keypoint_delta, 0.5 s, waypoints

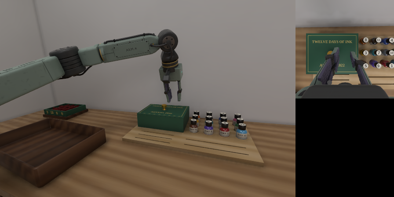R 111 147 636, 15 93 33, 91 0 -41, 32. Base. Camera 293, -1 23 97, 100 6 0

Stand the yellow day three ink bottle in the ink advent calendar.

R585529464501499503501499503 B500500500
